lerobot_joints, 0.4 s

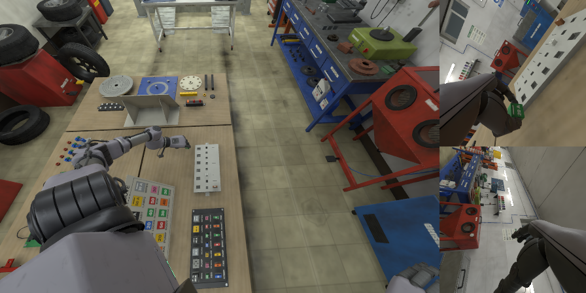R joints -11 52 135 154 46 -163, 509 -376 1270, 72 -62 -30, 67 53 52, 96, tips 15 -12 123, 26 105 124, 5 106 125, -16 106 122, -40 102 103. L joints -22 54 68 143 -34 -126, 330 563 905, 42 11 -90, -75 60 -28, 11, tips 13 -28 124, 22 -63 125, 5 -45 63, -12 -43 56, -28 -41 51. Torso joints 667. Base. Camera 201 51 1763, 31 38 -87, 78 -63 0
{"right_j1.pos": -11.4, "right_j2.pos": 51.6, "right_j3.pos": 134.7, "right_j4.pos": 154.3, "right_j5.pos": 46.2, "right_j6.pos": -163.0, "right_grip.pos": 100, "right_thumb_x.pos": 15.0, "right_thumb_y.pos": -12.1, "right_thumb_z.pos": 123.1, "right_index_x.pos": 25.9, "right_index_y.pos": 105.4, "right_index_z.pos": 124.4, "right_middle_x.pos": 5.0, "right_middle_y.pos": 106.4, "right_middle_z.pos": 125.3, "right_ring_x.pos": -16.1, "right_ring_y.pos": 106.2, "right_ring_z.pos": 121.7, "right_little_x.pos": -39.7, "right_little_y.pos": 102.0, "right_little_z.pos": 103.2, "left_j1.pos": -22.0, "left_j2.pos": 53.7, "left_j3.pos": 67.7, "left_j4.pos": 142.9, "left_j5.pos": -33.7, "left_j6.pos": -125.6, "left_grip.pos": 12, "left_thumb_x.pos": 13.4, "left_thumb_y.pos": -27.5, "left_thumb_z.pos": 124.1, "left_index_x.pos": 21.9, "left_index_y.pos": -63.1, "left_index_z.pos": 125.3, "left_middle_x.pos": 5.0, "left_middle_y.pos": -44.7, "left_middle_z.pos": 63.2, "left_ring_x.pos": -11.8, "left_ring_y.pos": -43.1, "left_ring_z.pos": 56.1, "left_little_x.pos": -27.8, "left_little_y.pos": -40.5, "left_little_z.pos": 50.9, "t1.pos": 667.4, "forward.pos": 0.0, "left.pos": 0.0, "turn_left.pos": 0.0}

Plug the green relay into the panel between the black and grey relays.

{"right_j1.pos": -11.4, "right_j2.pos": 51.6, "right_j3.pos": 134.7, "right_j4.pos": 154.3, "right_j5.pos": 46.2, "right_j6.pos": -163.0, "right_grip.pos": 100, "right_thumb_x.pos": 15.0, "right_thumb_y.pos": -12.0, "right_thumb_z.pos": 123.1, "right_index_x.pos": 25.9, "right_index_y.pos": 105.4, "right_index_z.pos": 124.4, "right_middle_x.pos": 5.0, "right_middle_y.pos": 106.3, "right_middle_z.pos": 125.3, "right_ring_x.pos": -16.1, "right_ring_y.pos": 106.2, "right_ring_z.pos": 121.8, "right_little_x.pos": -39.7, "right_little_y.pos": 102.0, "right_little_z.pos": 103.2, "left_j1.pos": -22.2, "left_j2.pos": 53.8, "left_j3.pos": 66.7, "left_j4.pos": 143.8, "left_j5.pos": -33.4, "left_j6.pos": -108.9, "left_grip.pos": 0, "left_thumb_x.pos": 18.4, "left_thumb_y.pos": -53.7, "left_thumb_z.pos": 115.3, "left_index_x.pos": 19.9, "left_index_y.pos": -39.6, "left_index_z.pos": 114.9, "left_middle_x.pos": 5.0, "left_middle_y.pos": -44.7, "left_middle_z.pos": 63.1, "left_ring_x.pos": -11.7, "left_ring_y.pos": -43.2, "left_ring_z.pos": 56.1, "left_little_x.pos": -27.6, "left_little_y.pos": -40.7, "left_little_z.pos": 50.9, "t1.pos": 667.4, "forward.pos": 0.0, "left.pos": -0.1, "turn_left.pos": 0.0}
